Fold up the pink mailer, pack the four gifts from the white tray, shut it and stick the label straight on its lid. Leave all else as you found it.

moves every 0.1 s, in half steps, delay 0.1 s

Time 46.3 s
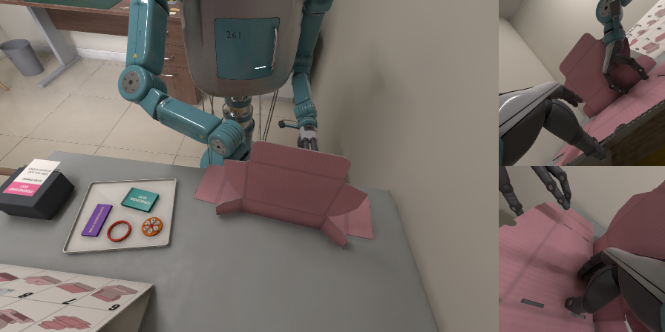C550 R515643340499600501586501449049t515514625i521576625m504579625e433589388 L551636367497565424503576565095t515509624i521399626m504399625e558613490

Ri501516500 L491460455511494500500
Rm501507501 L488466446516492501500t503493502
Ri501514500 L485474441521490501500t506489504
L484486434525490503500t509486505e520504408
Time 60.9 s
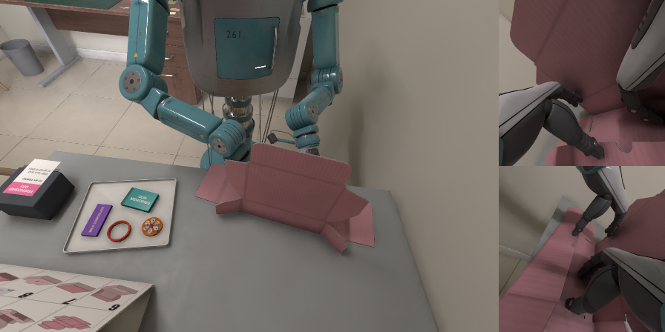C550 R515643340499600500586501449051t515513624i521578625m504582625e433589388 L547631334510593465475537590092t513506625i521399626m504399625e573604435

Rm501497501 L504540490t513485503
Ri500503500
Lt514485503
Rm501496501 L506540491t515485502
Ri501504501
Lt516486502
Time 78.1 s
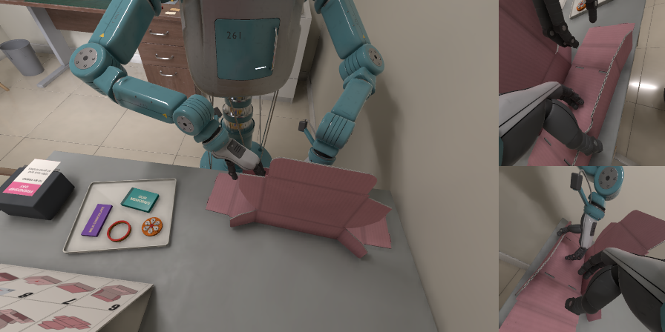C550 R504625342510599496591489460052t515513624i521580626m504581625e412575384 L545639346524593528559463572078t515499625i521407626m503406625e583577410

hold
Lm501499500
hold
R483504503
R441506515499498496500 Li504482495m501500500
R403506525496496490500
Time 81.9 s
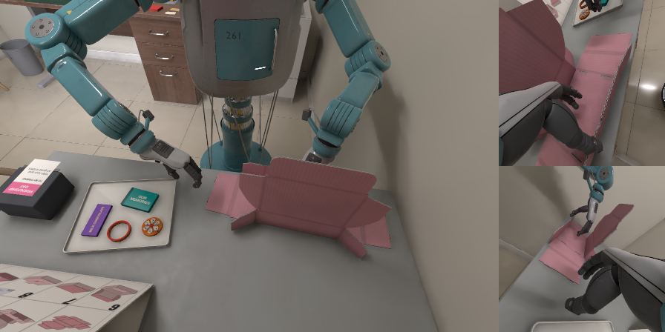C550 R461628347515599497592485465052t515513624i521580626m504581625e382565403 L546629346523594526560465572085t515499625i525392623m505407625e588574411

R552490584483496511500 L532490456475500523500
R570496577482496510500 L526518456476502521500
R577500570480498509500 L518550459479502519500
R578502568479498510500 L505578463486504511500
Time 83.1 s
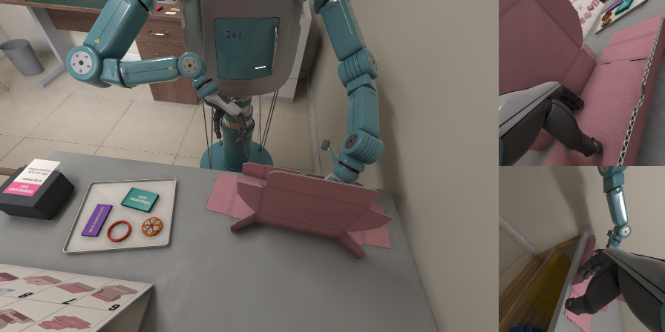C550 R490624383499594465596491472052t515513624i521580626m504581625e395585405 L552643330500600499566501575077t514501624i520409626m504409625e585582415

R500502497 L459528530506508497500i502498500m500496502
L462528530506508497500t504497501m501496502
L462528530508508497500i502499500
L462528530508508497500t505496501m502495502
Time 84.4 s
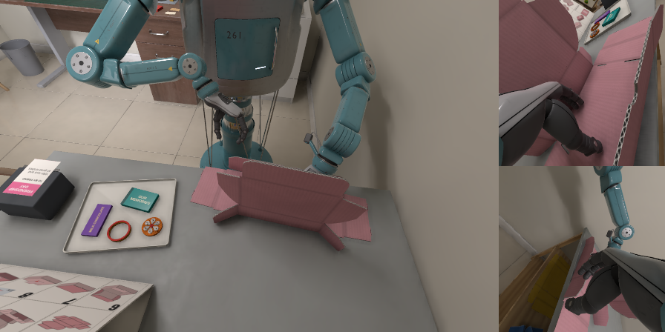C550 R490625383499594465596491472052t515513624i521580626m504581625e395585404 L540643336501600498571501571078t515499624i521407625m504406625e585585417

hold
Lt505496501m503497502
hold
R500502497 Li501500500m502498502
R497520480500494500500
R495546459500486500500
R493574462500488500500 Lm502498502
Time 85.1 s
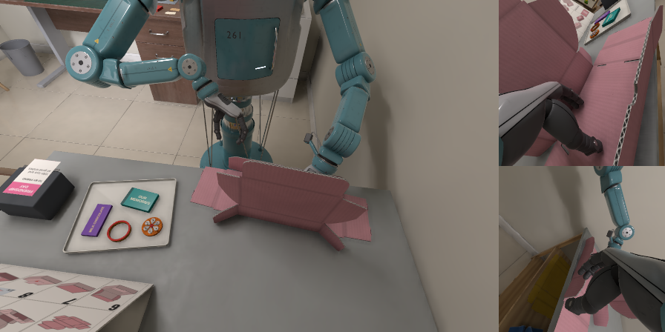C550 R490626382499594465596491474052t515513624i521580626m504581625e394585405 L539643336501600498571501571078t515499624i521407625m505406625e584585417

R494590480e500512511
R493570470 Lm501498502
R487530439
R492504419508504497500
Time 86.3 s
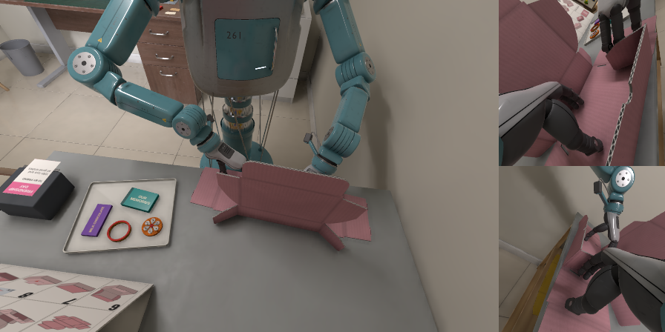C550 R497642356509600499591491460052t515513624i521580626m504580625e405581392 L539643336500600498571501571077t516499624i522407625m504406625e585586417

R551500511528512486500
R547502521518508490500i500501499 Lt501497501
R538502526507504496500 Lm502500501
R523502520
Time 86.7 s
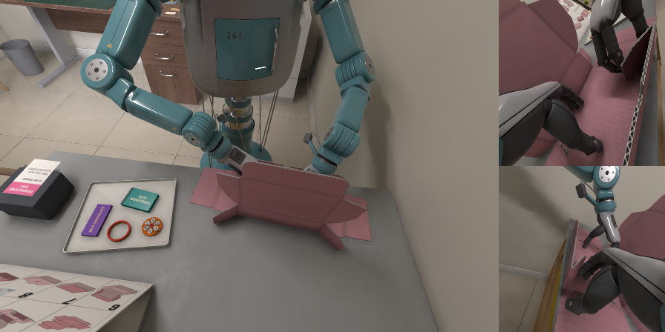C550 R508641359519597517587491451052t515513624i521579625m504580625e412584390 L539643336500600498571501571077t516499625i522407625m504407625e584586417

R507500507i501501500
R489484489499500501500
R473462473494500503500 L499528513507504499500
R471448475487500507500 Lt501497500
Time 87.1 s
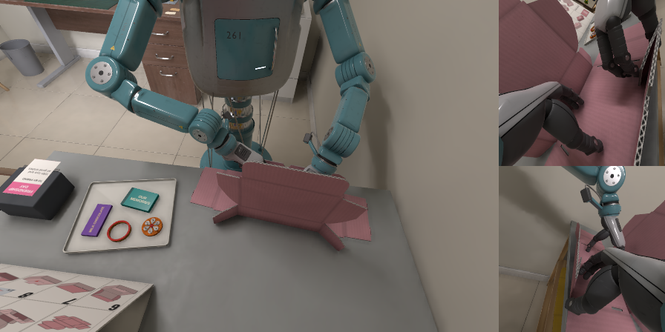C550 R510640361519597516586491450052t515513624i521581625m504580625e413584390 L539643336500600499571501571077t516499625i522407625m504407625e584586417

R480446486480502512500e480470489 Lt500498500
R489448497478502514500
R494450500478502514500
R496466499483502511500
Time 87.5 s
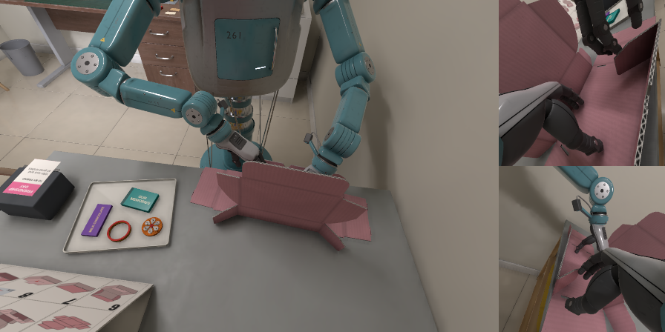C550 R505629357512599504586491450052t515513624i522581625m504580625e409579388 L539643336500600499571501570077t516499624i522407625m504407625e584585417

Lt499498500
Lm502501502
hold
hold
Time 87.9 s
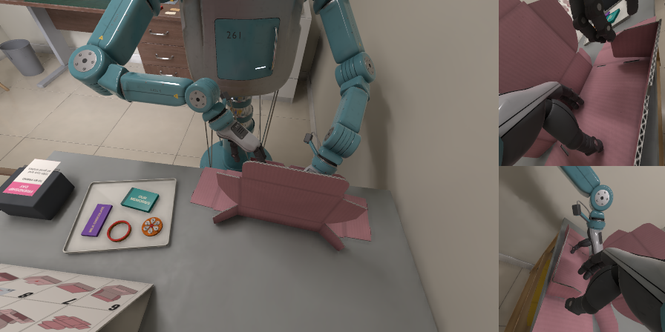C550 R504624357508600496586491450052t515513624i522581625m504580625e409578387 L539643336500600499571501570077t516499624i522407625m504407625e584585417

hold
Lt499497501
Lt498497501
R484502496500498497500
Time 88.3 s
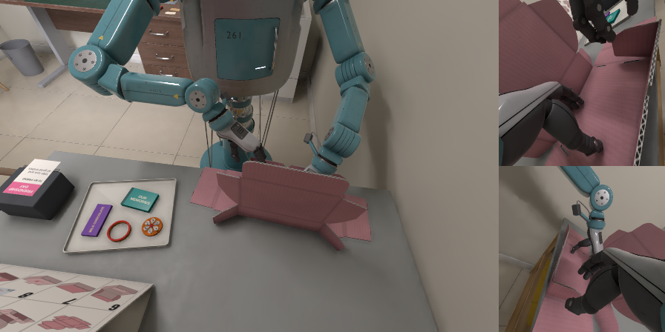C550 R504624357508600496586491450052t515513624i522581625m504580625e409578387 L539643336500600498571501570077t516499624i522407625m504407625e584586417

R445504488497490494500
R406504481496484490500
R391506480494482489500 Lm503501501
R395510476496482487500 Lt498497500
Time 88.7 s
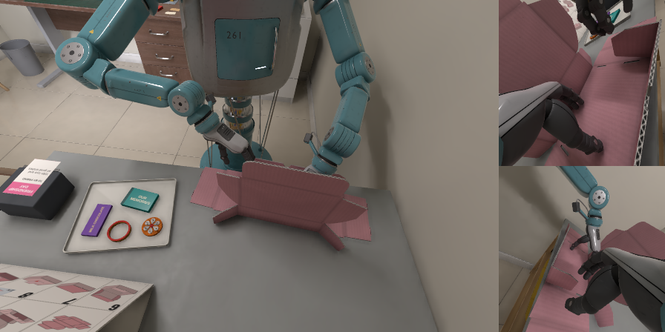C550 R494625355512599495589487456052t515513624i522581625m504580625e399574391 L539643336500600499571501571077t516499625i522407625m504407625e584585417

R401516464496484487500
R410524449496488487500
R431534430494494486500 Lt498497499
R450544417494498486500
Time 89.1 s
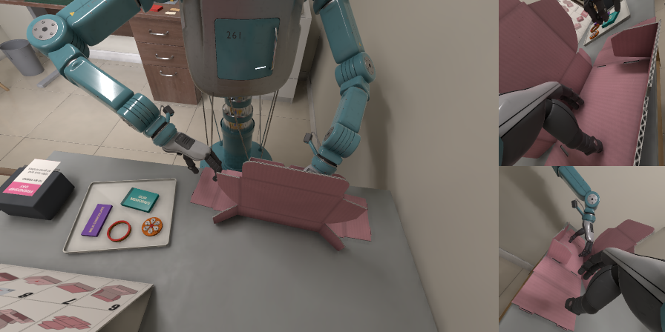C550 R473628348521597493592478467052t515513624i522581625m504580625e386566399 L539643336500600499571501570077t515499625i522407625m504407625e584585417

R462550410494498486500
R481548411494498489500
R515538416496500493500
R552526427
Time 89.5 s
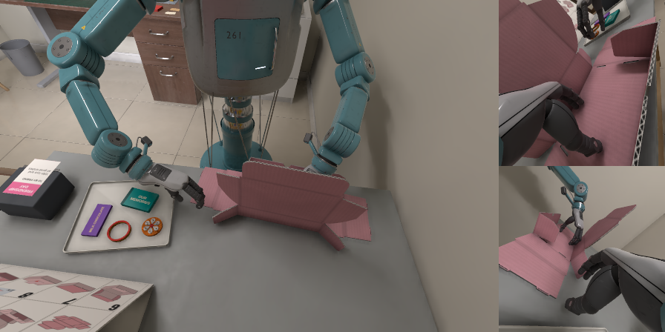C550 R466637330532594490589467469052t515513624i522581625m504580625e394577397 L539643336500600499571501570077t515499624i522407625m504407625e584586417

R584514448 Lt499497501
R580506481e552502470
R534502522e489494503 Lm502501502
R498504562i499501501e442492527
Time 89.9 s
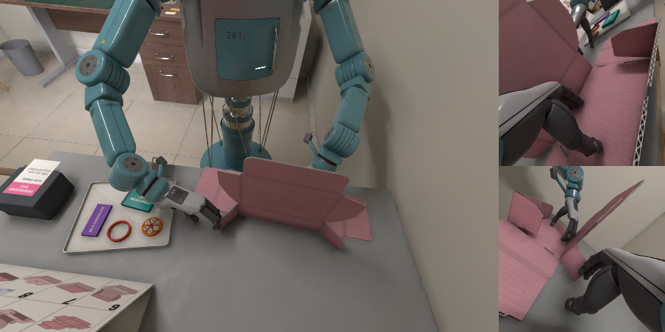C550 R479640319533594489588465469052t515513624i522579625m503581625e410581389 L539643336500600499571501570077t515500624i522407625m505407625e584586417

R497506581503498506500i499502501 Lm500499502
R516506583506496514500
R545508577510496521500i500505500 Lt502495501m500496501
R551506556507500527500m502501500 L500528508t503495501m500495501
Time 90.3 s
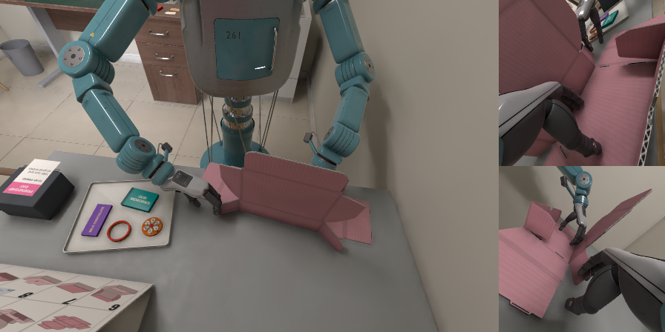C550 R479640333528595490590470468051t515513624i521579626m503580625e399577393 L539643337500600498572502570077t512501624i522407625m505411625e585586418

R557506539499500527500i500500499m502501500 Lt503495501m499495501
R563506528489500526500i499500500 Lt504495501m499494501
R579510513480500523500i498498500m503506500
R585512499473498521500i495493500m505509500 Lt506497500m501494500
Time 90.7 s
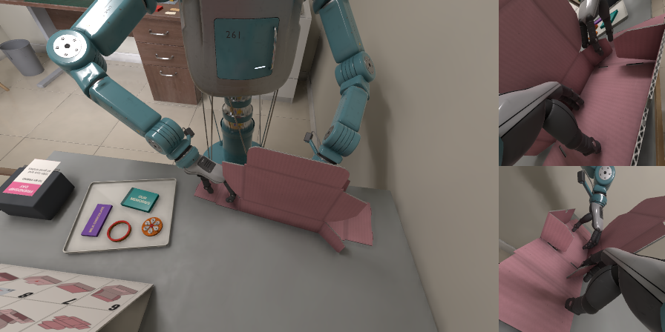C550 R487640342512599488593485465052t515513624i525587625m501574625e402570387 L539643337500600498572501570075t512498625i522407625m503410626e585586418

R583514484475496520500i494487500m506516501 Lm502493500
R575514472479494519500i493484500 Lt507496500m502490500
R555512467487494516500i493481500m507520502 Lt508495501m503488501
R536512469493494513500i492478499m508522501 Lm503488501
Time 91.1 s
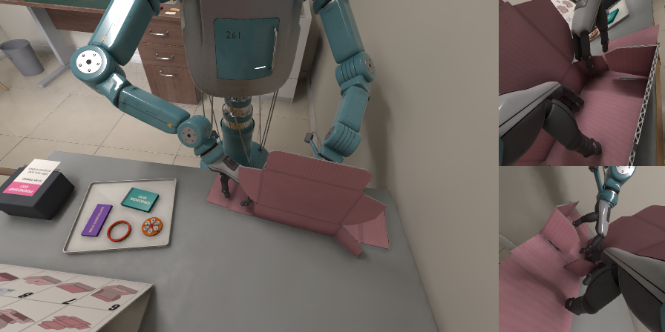C550 R500640337504595470592485464052t515513624i526592625m501567624e412578386 L540644337500600498571501570076t513501624i522407625m503412625e585586418

R521512479i493475499m509524500 Lt506494501m503489501
R511508494500494511500i493473498m509526499 Lt505494501m503491501
R499486518507494510500i493470498m510527499 Li499500500
R490462538513492507500i493467497m511528499
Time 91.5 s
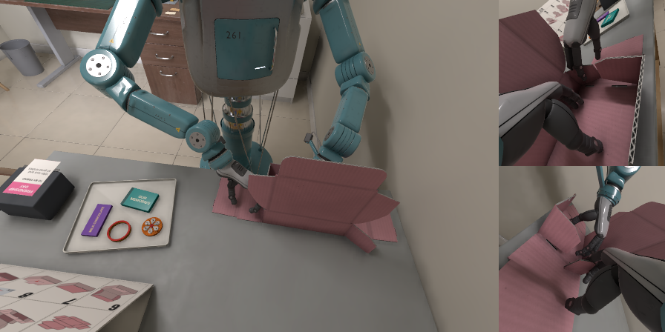C550 R503640333504595468592484465055t515513624i526594625m502571624e416578384 L539643336501600499571501570078t516500624i521407625m504406625e585586417

R492442534520490500500i493463496m511526498 Li499500500m501493501
R500432523525488494500i493461495m513525498 Lt502493501m500492501
R503436508530488493500i494463494 Lm498492501
R499446504530490493500i496471493m512521499 Lt501493501m497492501
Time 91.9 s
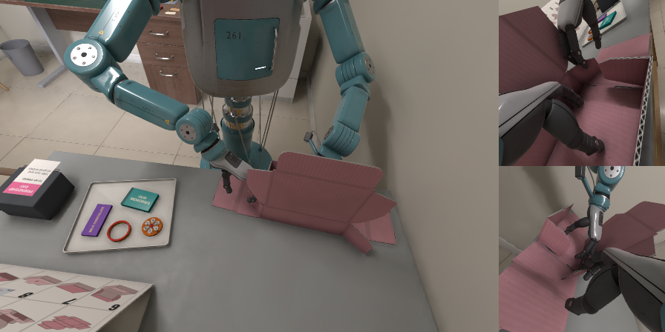C550 R500632338506598482593488465053t515513624i522581626m504581624e411571382 L539643337500600499572501569078t518500624i521407625m508407625e585586418

R503460503520492491500m511518499 Lt500492501m496492502
R496490499i501513503m494489501 Lm496493501
Ri501524506m490484502 Lt499494500m497494501
Ri502523505m491484502 Lt499493500m497494501
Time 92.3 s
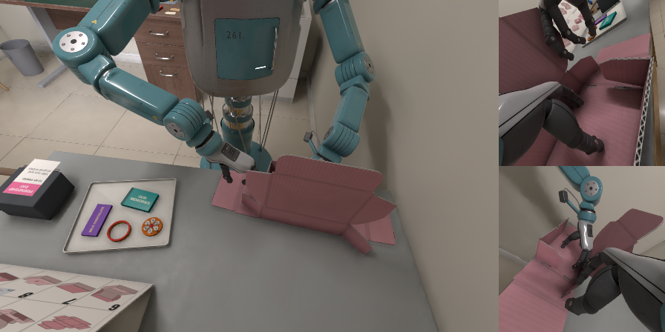C550 R500624340510599497594489467049t515513624i518557620m514598624e410566380 L538643337500600499572501569078t517500625i521407625m507406625e584586417

Ri503512502m496490501 Lm496494502
Rm498495500 Lt499493500m496495502
R501504496i501502500 Lt499493501m495495502
Lt499494501
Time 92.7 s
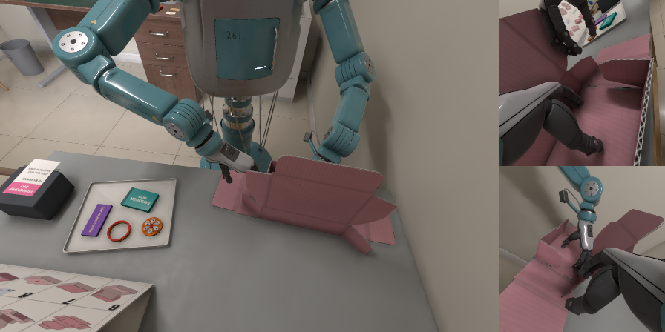C550 R500624340510599497594489467052t515513624i521579626m504581626e410566380 L538643337500600499572501569077t516499624i521407625m506406625e584586417

R501504496 Lt499494501m495495502
hold
R501504496500500500500 Lt498494500
hold
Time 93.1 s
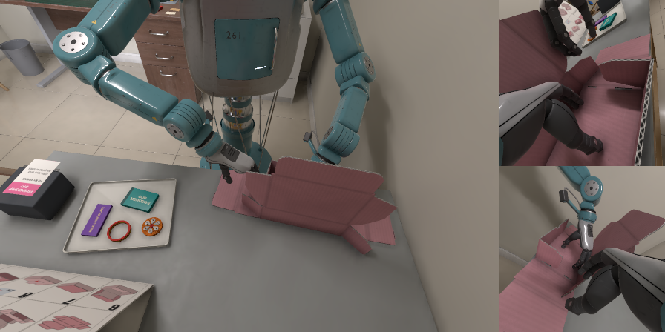C550 R500625340510599497594489467052t515513624i521580625m504581625e410566380 L538643337499600499572501569077t516499625i521407625m504406625e584586417

R492504506503508503500e490492502 L520516500506496494500m497496501e506492497
R476508524504520507500 L544492492506492494500
R468508539504530510500 L573480485506490497500t499499500
R467508546506532511500 L590480479504488499500t500504500m499502500
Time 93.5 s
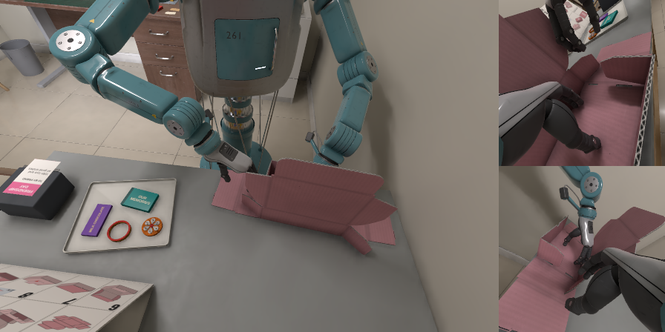C550 R498625341508600498592492461052t515513624i521580625m504581625e408565381 L542643337501600500571499570074t514494625i521407625m502402626e587584417

R468512541509532511500 L582500479501488499500t501505500m502504499
R471524533510532513500 L548526483m503505499
R475538526511532514500 L517536489
R478550520513530515500 L503532494t500501500
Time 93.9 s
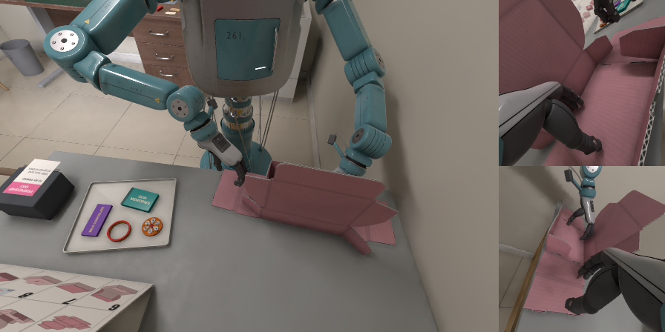C550 R491628350499600502580502440052t515513624i521580625m504581625e403567385 L557643333501600502566498575076t515498625i521407625m503406626e590582417

R485560513511522514500 L504532501
R493564504507512510500
R499556499
R500538497e507510501 Lm499498501
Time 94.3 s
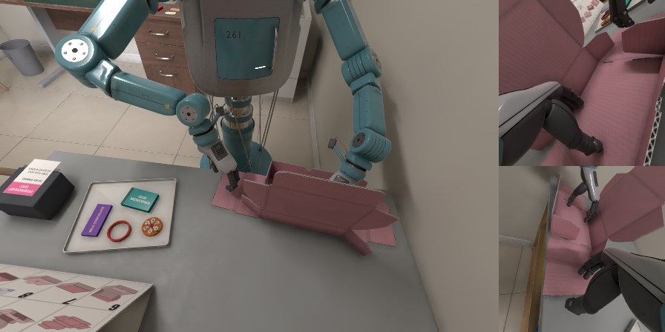C550 R487639354491599509569513429052t515513624i521580625m504581625e406572386 L557643332500600500566501575076t515499625i521407625m505409625e588582416

R492520503500502500500 L494530509
R472518517501504501500 L475530514506502497500m499497501
R456518530503506503500 L456530522506506497500i501500500
R448518536504506504500 L445530527507508499500
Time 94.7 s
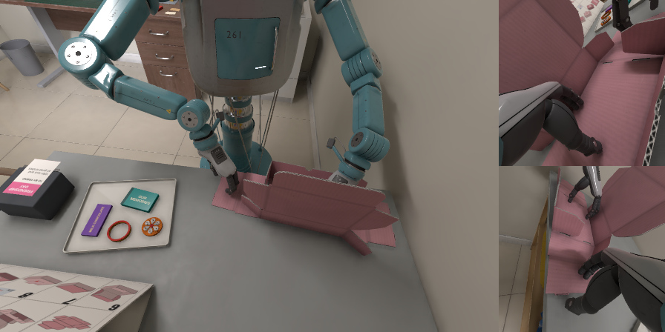C550 R486642354493599508568511427053t515513624i521583625m504581625e404573387 L556644332500600499566501575077t513500624i520407625m503410625e588582417

R448518536506506506500 L442530530507508499500t504498500m501495502
R448518536506506506500i500493500 L444530529507508499500m502494502
R448518536506506506500i499491501 L444530529507508499500t505497500
R448518536506506506500i499490501 L444530529507510499500t506496501m502493502
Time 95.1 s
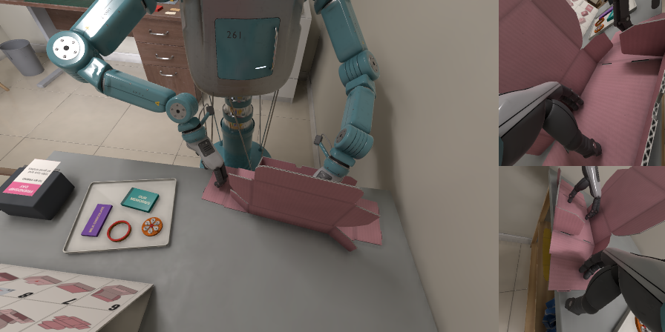C550 R477642361494599508565510425055t515513624i522587625m504581625e395572393 L546644335500600498569501573078t512501624i521407625m502410624e587585418

R458518529i499489500m500499500 L454530525t506496501m503493502
R472518517507504507500i499488500 L472530520m503492502
R486510503507508501500i500488500 Lt506495501
R493496490506514491500i500489500 L494530511t506495501m503491502
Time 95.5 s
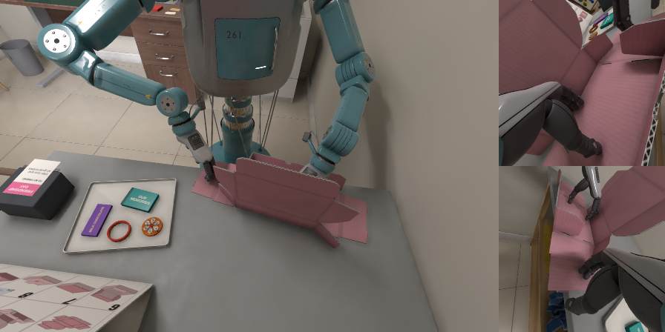C550 R470642366495600508562510423054t515513624i521584626m504580625e389571398 L538644337500600498571501570078t513501624i522407625m503409625e585586418

R494480480503520483500i500491499 Lt507495501
R501466473501524479500i500501499
R504470479500520483500i500506500 Lt506494501m502490502
R501486487500510492500i500507500
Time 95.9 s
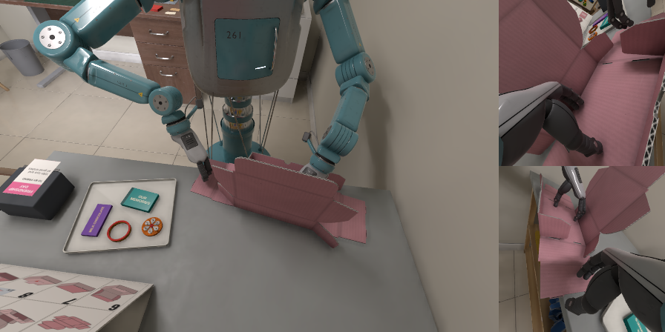C550 R470639363507599510552505415048t515513624i521573625m504580625e386570400 L538643337500600498572501570077t515500624i522407625m504409625e585586418

Lt506494501m502490502
Ri500502500
Lm502489502
R501504487501506496500
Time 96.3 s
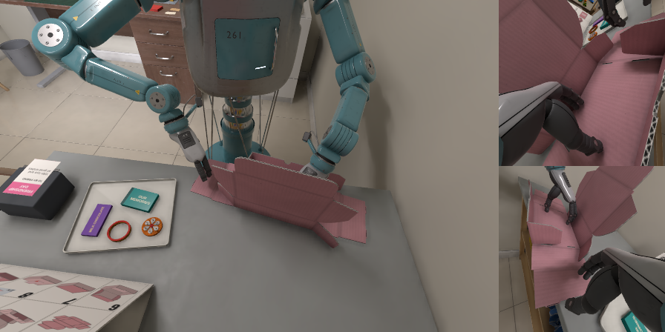C550 R470636361511599510549503413052t515513624i521580625m504580625e386569401 L538643337500600498572501570077t516500624i522407625m505408625e585586418

R504510470503518486500
R511516452503526480500e511514494 Lm501489501
R519518443503526480500
R535518447501520484500 Lm501488501
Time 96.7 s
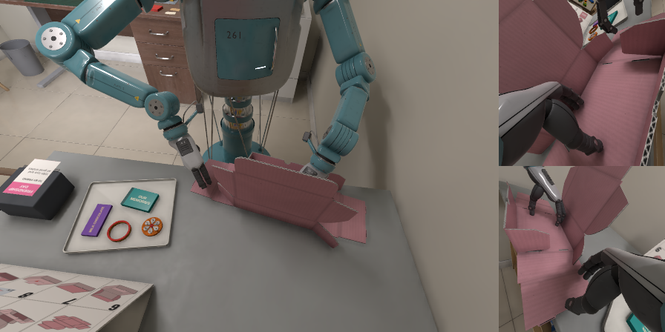C550 R472638355522597509537500407052t515513624i521580625m504580625e387571400 L538643337500600498572501570076t516499625i522407625m504408626e585586418

R551520466498510490500
R559514491494500494500 Lt504495500
R555504515489494494500
R547500526482488496500 Lm501487500
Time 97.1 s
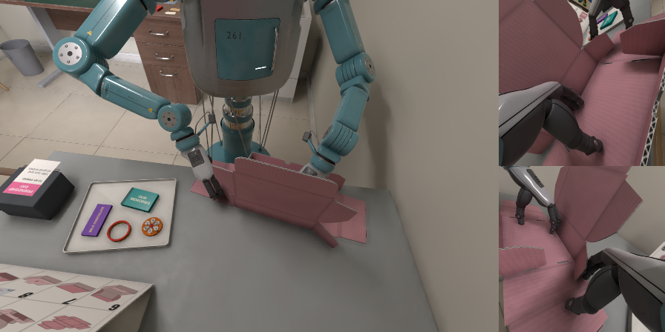C550 R483641350529596506532496405052t515513624i521580625m504580625e395578397 L538643337500600498572501570076t516499624i522407625m504408625e585586418

R536500521476482499500
R530500510473476502500 Lt503496501
R521500501475472506500 Lt503496501
R518500498476470510500 Lm501488501
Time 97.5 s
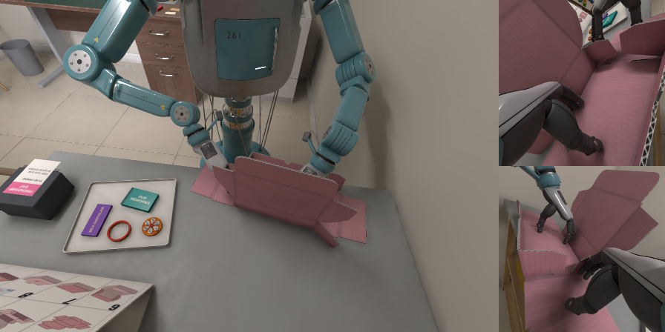C550 R490640353529595493545480413052t515513624i521580625m504580625e397582399 L538643338500600499572501570077t516499624i522407625m504407625e585586418

R517500494479470513500 Lt503496501
R515500493480470514500
R514500489482470516500e511478474 Lm501489501
R510502490486478511500e510480479 L493532510506502497500t502497500
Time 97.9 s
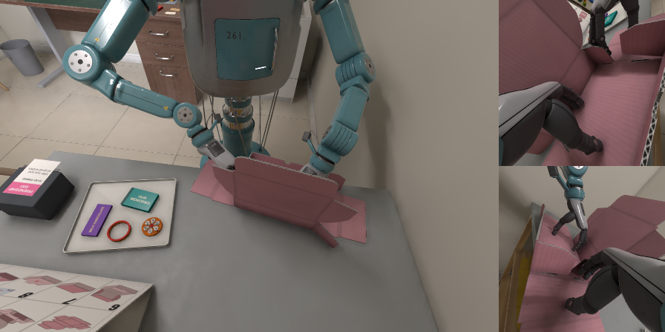C550 R494640353523596484565473429051t515513624i521580625m504580625e399581397 L538643338500600499572500570077t516498625i522407625m504406625e585586418

Rm500501500e506490489
R501502496499496501500m500502500
Lm501489501
hold
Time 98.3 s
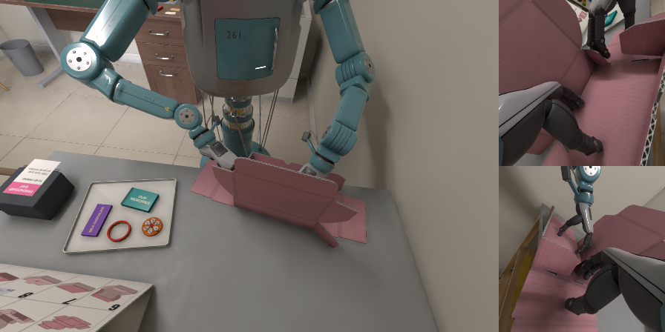C550 R495640351520596480571472436051t515513624i521580625m504579625e400579394 L538643338500600498572501570077t515499624i522407625m504407625e585586418

hold
hold
R506502491493490507500m501502501
R513502484486478514500 Lt502497501
R520502480485472519500 Lm501490502
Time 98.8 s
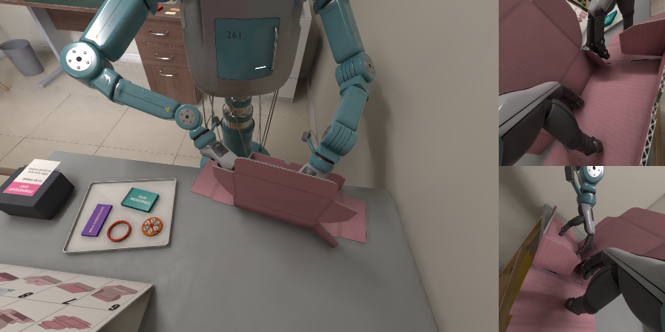C550 R495640351518596478575472440052t515513624i521580625m504580625e400578393 L538643338500600498572501570077t515499624i522407625m504407625e585586418

R522502474485474521500
R524502464486480526500m500501500 L496532510
R525502457490488527500 Lm502489501
R522502455495494526500
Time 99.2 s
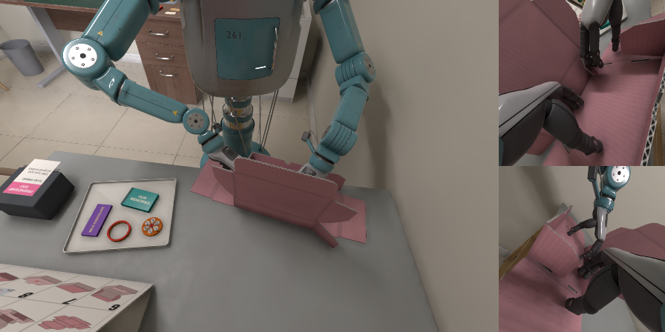C550 R499640345507595470588480457052t515513624i521580625m505581626e407573386 L538643338500600498572501570077t515499625i522407625m504407625e585586418

R517504457497498520500m499501499
R508504472500500511500
R498500490m499501500
R487486516504502490500
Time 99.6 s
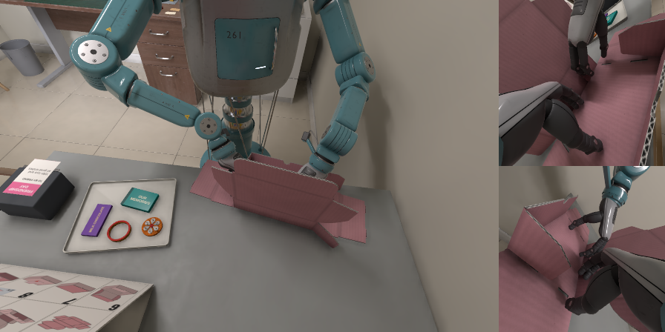C550 R502640339496595468591490459051t515513624i521580625m505579624e417569379 L537643338500600499571501570077t516498625i522407625m504406625e585586418

R479468536508500477500m498503501 Lt501498500
R479458536518496476500 Lm502491501
R486454517524494481500
R490452504530494484500 Lm502492501
